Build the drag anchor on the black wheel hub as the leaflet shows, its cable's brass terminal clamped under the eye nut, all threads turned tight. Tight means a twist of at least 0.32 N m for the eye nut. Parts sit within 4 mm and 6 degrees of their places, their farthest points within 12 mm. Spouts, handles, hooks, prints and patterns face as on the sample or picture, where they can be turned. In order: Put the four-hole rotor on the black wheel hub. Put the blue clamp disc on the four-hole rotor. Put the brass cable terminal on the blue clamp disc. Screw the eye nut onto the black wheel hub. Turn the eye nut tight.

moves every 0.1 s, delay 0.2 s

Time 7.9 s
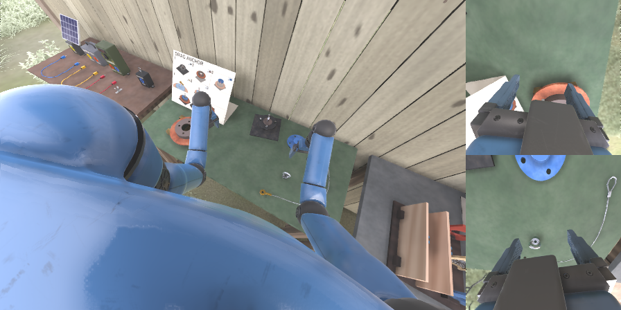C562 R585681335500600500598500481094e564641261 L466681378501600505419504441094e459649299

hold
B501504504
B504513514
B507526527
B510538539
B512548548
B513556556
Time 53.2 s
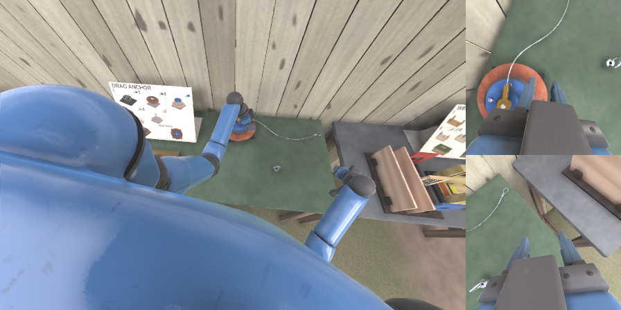C562 R627674313539576551579500439059e558654223 L528680383543590507512502401034e473644306

L528506457499503511500
L528506456498503511500
L527506456498503511500
L527505456498504511500
L527505456498504511500
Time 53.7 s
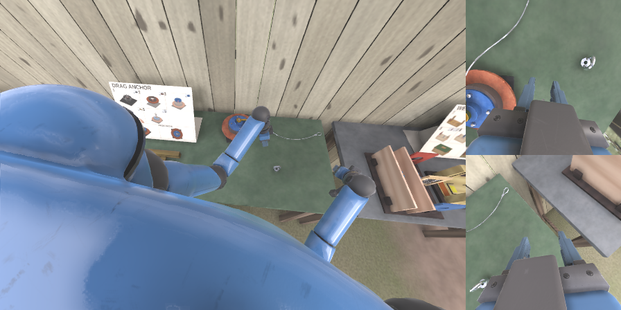C562 R628674313539576551579500439059e558654223 L544684358523597504507503400034e481646296

L527505456498503511500
L525505460498502510500
L516502475499502506500
L505500492499501502500
hold
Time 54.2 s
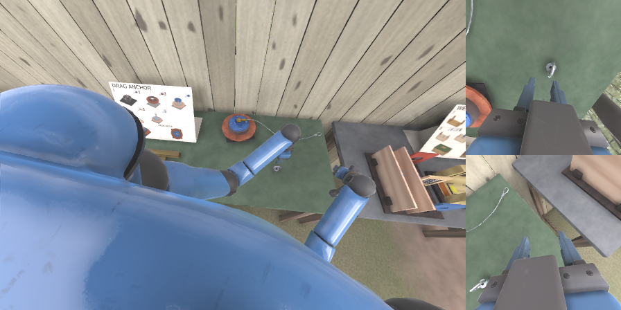C562 R628674313539576551579500439059e558654223 L558687334502600501501501400034e492644290

hold
hold
hold
L501512498500498500500
L501524496500495500500
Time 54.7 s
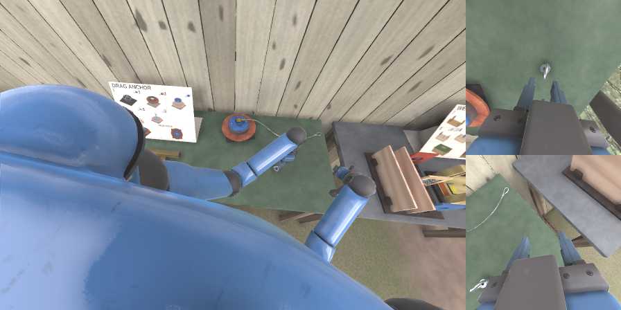C562 R628674313539576551579500439059e558654223 L560687332500600500500500400034e494644290

L500524497500496500500
L500519499
L499516500
L499515500
L500515500
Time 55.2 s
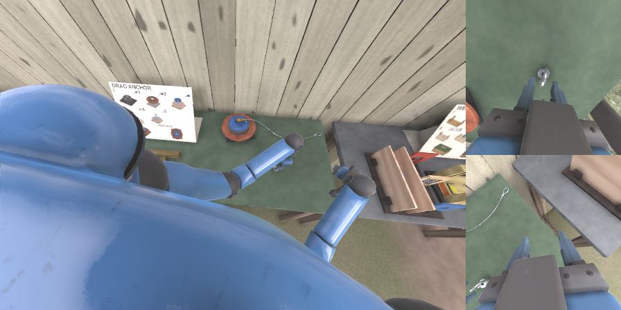C562 R627674313539576551579500439059e558654223 L560697331500600500505500400034e493644289

L500514499
L500508499
hold
hold
L500499500500500500466
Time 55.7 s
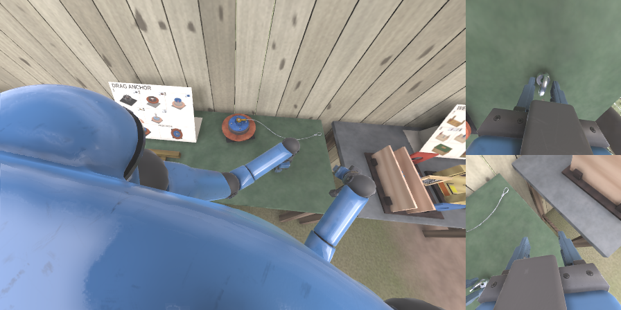C562 R627674313539576551579500439059e558654223 L560704331500600500505500400034e492645288

hold
hold
hold
hold
hold
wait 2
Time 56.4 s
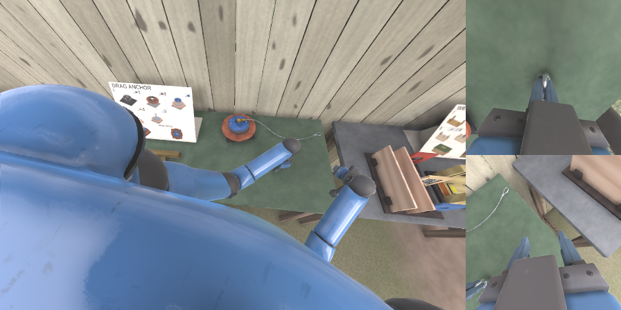C562 R628674313539576551579500439059e558654223 L560704331500600500505500400009e492645288

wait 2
L500483500
L499468501500499500500
L496465505500494500500
L491470511500489500500
L485478520500481500500
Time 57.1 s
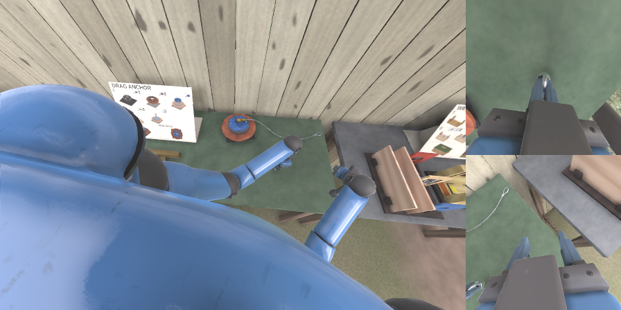C562 R627674313539576551579500439059e558654223 L560697331500600500505500400008e492645288

L480485528500474500500
L477488532500470500500
L475490534500468500500
L474491535500467500500
L474490535500466500500
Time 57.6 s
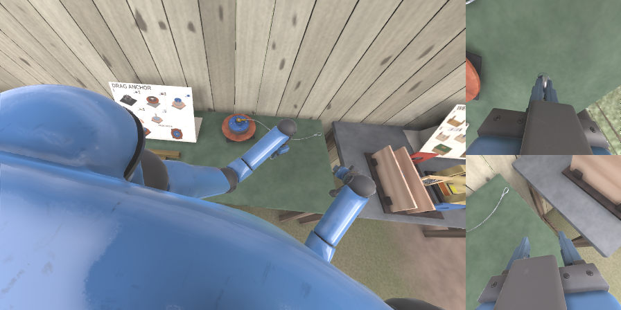C562 R628674313539576551579500439059e558654223 L551686343500600500544500410008e490644294

L475490534500467500500
L475490534500467500500
L474491535500467500500
L474491535501467501500
L475490534501467501500
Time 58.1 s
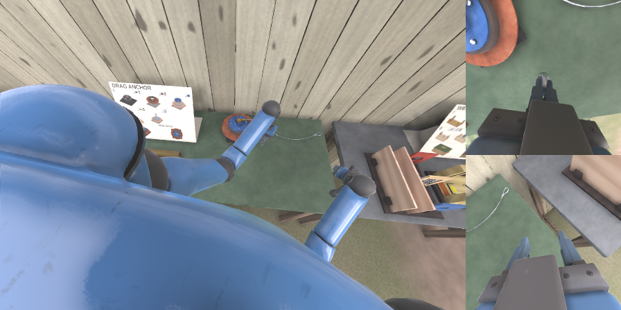C562 R628674313539576551579500439059e558654223 L537681363500600499589499455008e487641303

L475489534500466500500
L474490534500466500500
L474490535501467500500
L474490535501467500500
L475490534500467500500
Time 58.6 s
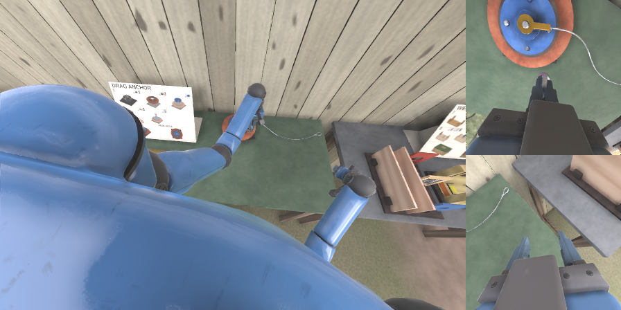C562 R627674313539576551579500439059e558654223 L522676382500600499598500518008e484636315

L476492532500469500500
L479495529501472500500
L487505519501482500500
L494513508500492500500
L498510501
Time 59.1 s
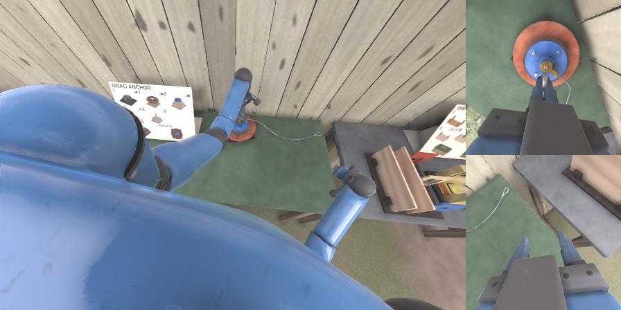C562 R628674313539576551579500439059e558654223 L509672401500600500570500571008e481627327

hold
L500500499501500500500
hold
hold
hold
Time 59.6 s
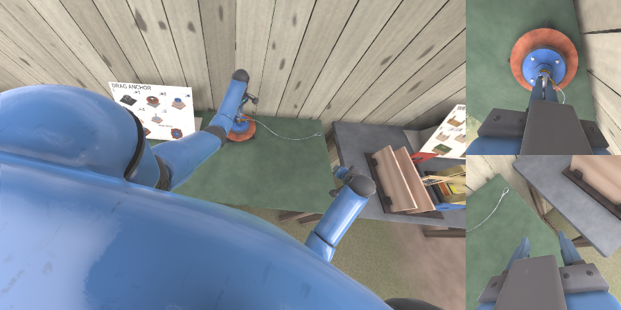C562 R627674313539576551579500439059e558654223 L507676403500600500565500576008e480626328

L501501500
L502502499
L502503499
L501503499
L500503499
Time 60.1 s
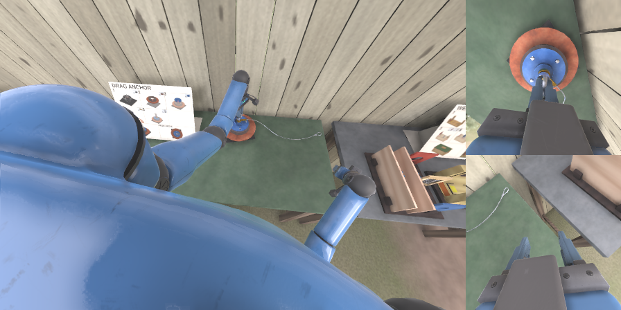C562 R628674313539576551579500439059e558654223 L508677403500600500565500576008e480626328

L500504499
L500504500
L500503500
hold
hold
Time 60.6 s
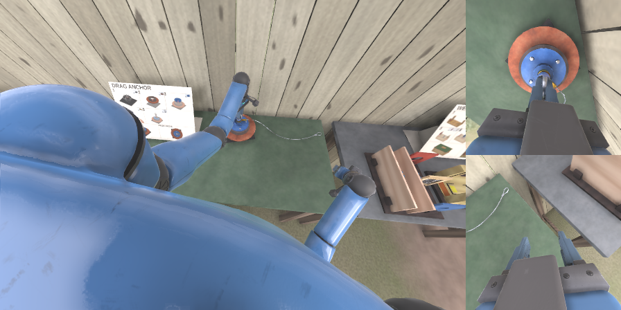C562 R628674313539576551579500439059e558654223 L508679403500600500565500576009e480626328

hold
L500502499500514500500
L500501499500529500500
L500501499500534500500
L500500499500532500500
L500499500500520500500
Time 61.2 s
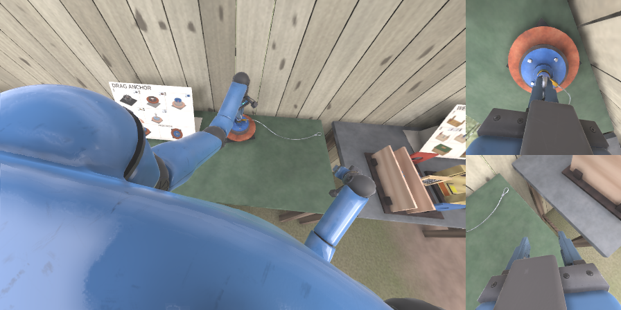C562 R628674313539576551579500439059e558654223 L508679403500600500579500561008e480626328

L500497500
L500496500500501500500
hold
hold
L500498500
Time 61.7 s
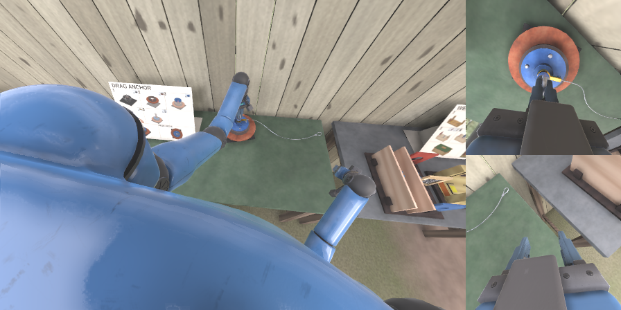C562 R628674313539576551579500439059e558654222 L508679402500600500594500534008e480627327

L500499500500500500540
L500499500500500500540
L500499500500500500540
L500499499500500500540
L500501499499500500531
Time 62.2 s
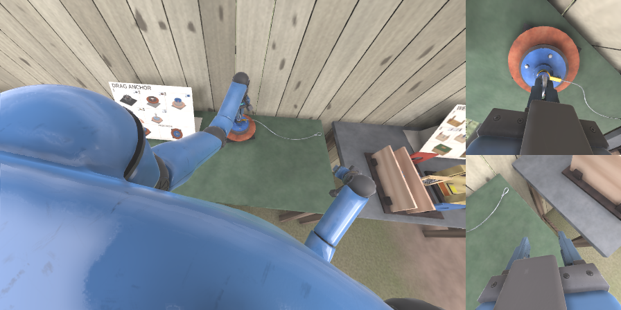C562 R628674313539576551579500439059e558654223 L508679403500600500594500534018e480626328

L500501499
hold
hold
L499500499
L495499498
L491499495
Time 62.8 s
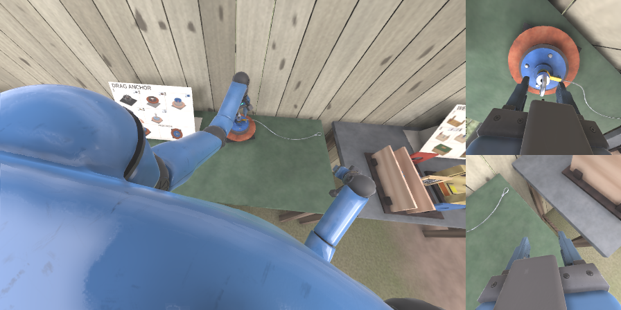C562 R628674313539576551579500439059e558654223 L508679403500600499594500534057e480626328

L493500484
L495500475
L487500478501499501500
L477500490500497501500
L474500509499496500500
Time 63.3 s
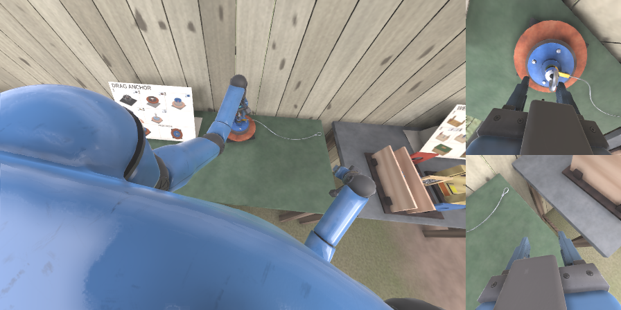C562 R628674313539576551579500439059e558654223 L505679396500600500594500534057e478632322

L478500526500496500500
L493500532500496500500
L509500529500496500500
L522500511500496500500
L529500491501496500500
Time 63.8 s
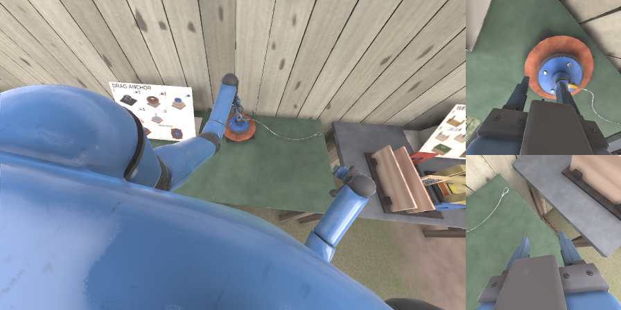C562 R628674313539576552579500439059e558654223 L496679402500600500592500540056e474630327

L524500474501496500500
L512500464500497500500
L494500470500497500500
L479500484500496500500
L472500505499496500500
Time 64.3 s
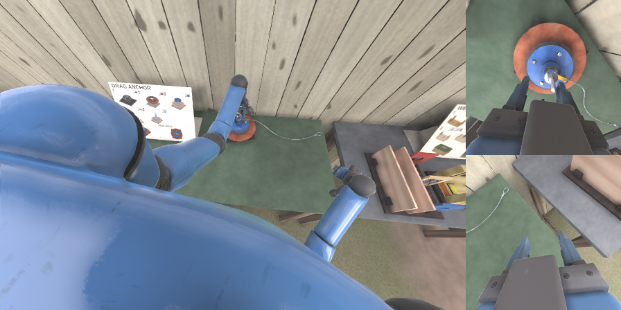C562 R627674313539576551579500439059e557654222 L506679396500600500589500546057e477632322

L474501523499496500500
L489501532500496500500
L505500530500496500500
L521499513500497500500
L530499495501497500500
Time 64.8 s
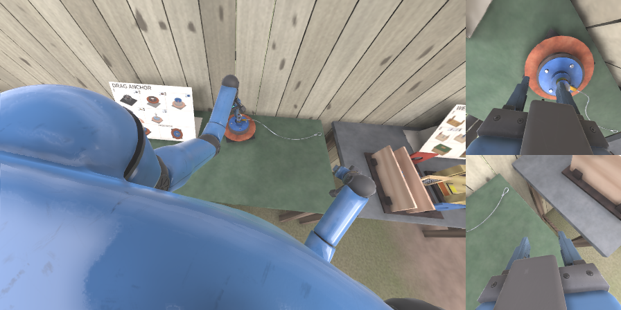C562 R628674313539576552579500439059e558654223 L496679401500600500585500552056e474631325

L527499477501496500500
L516500466500496500500
L498500470500497500500
L482500482500497500500
L472501501500496500500
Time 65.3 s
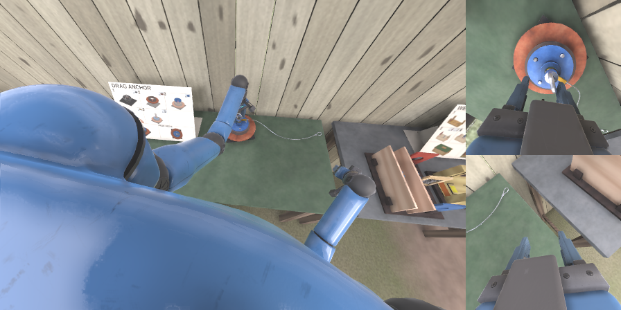C562 R627674313539576551579500439059e557654222 L506679396500600500581500558057e478632322

L471501519499496500500
L484500529499496500500
L501500530500496500500
L519500516501497500500
L530499499501496500500
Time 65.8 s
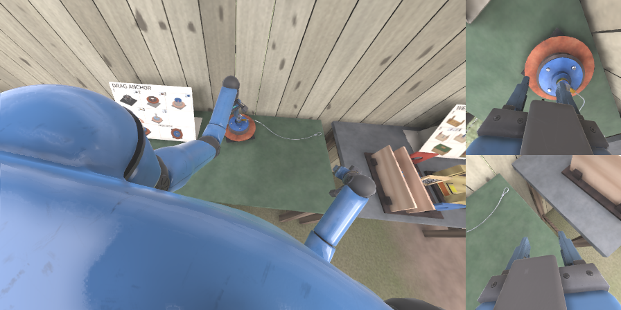C562 R628674313539576552579500439059e558654223 L497680399500600500577500564056e474632324

L530499481500496500500
L521500469500497500500
L502500470500497500500
L484500479500497500500
L472500497500496500500
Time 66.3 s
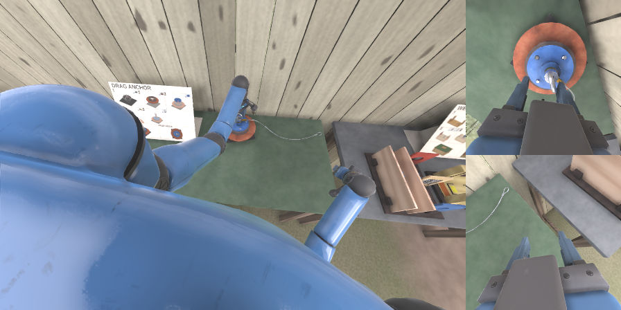C562 R627674313539576551579500439059e558654222 L508680396500600500573500569057e479632322

L469501515499496500500
L480500527499496500500
L497500530500496500500
L517500519501496500500
L530500504501496500500
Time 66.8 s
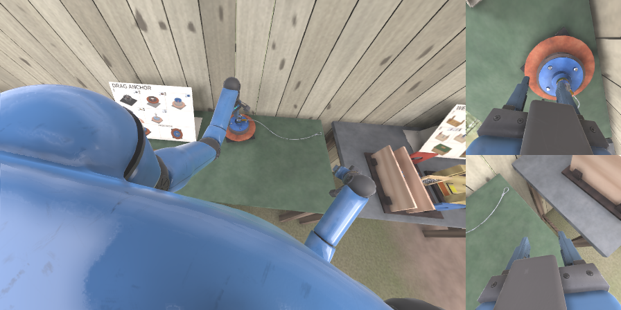C562 R628674313539576552579500439059e558655223 L497680398500600500568500574056e474633323

L532500486500497500500
L526499473500497500500
L514499479
hold
hold
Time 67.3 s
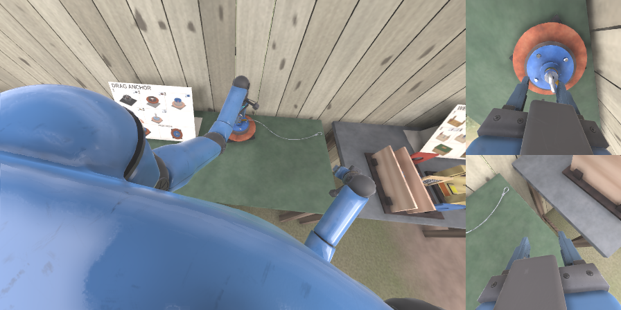C562 R627674313539576551579500439059e558654222 L509680396500600500562500578057e479631322

L499500500
L498500498
L491500490500498500500
L482500485500497500500
L472501494500496500500
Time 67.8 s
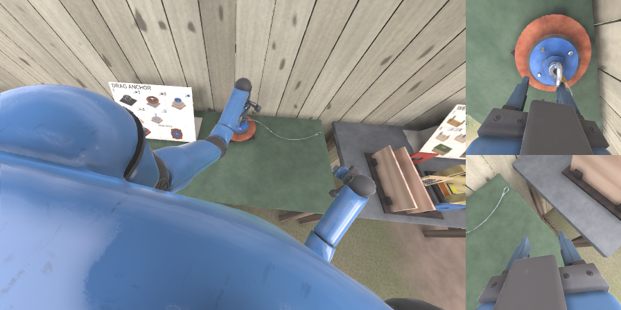C562 R628674313539576551579500439059e558654222 L510680394500600500562500578057e480633321

L467500509500496500500
L476500523499496500500
L492500530500496500500
L514501522500496501500
L530500508500496501500
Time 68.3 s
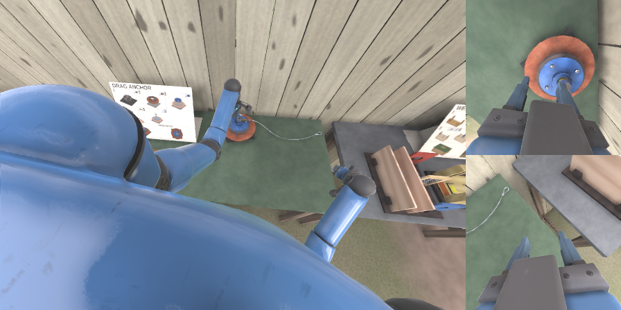C562 R628674313539576552579500439059e558655223 L498680396500600500557500582056e474635322

L534500490501496500500
L529500478501497500500
L515499485500498500500
L502499501
L494500516
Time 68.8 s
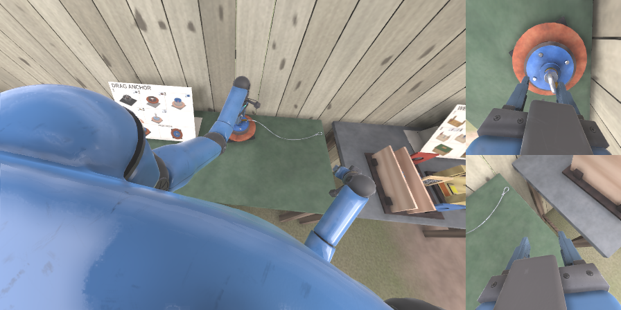C562 R627674313539576551579500439059e558654222 L510681396499600500551500586057e480631322

L490501523
L493500516
hold
hold
hold
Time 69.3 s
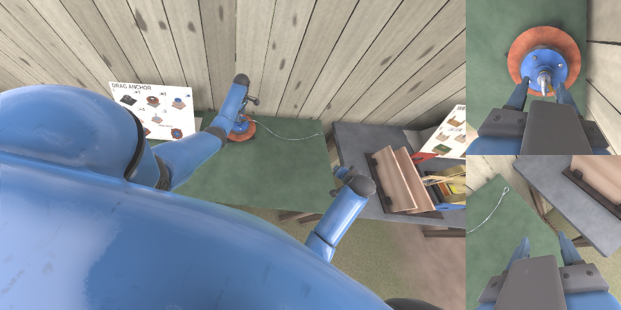C562 R628674313539576551579500439059e558654222 L508681403500600500550501586057e480626328

hold
hold
L499501500500500500492
hold
L500499500
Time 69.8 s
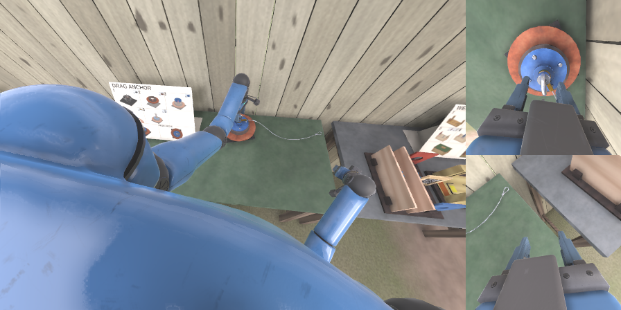C562 R628674313539576551579500439059e558654223 L508680403500600500550500586057e480626329

hold
L500499500500500500492
hold
L500500500500500500492
hold
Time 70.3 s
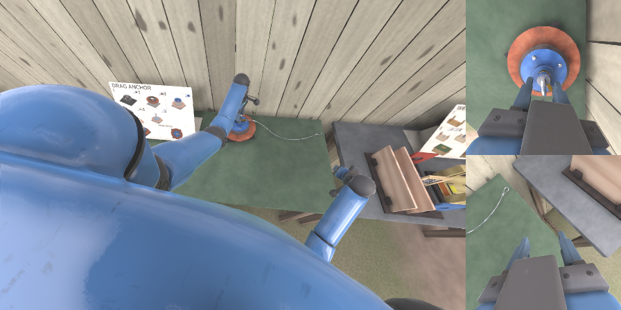C562 R628674313539576551579500439059e558654223 L508680403500600500550500586040e480626328

L500500499500500500492
hold
L500499500500500500492
hold
L500500500500500500493
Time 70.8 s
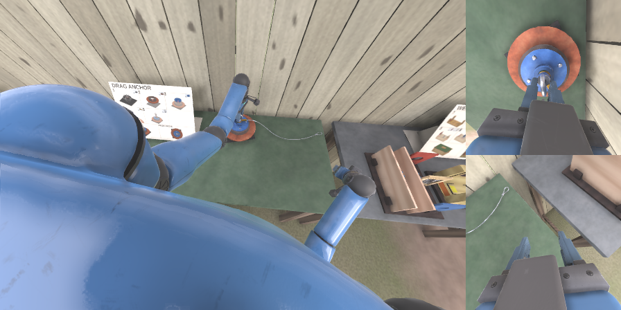C562 R628674313539576551579500439059e558654223 L508681403500600500550500586024e480626328

hold
L500500500500500500497
hold
L500500500500500500497
L500500500500500500497
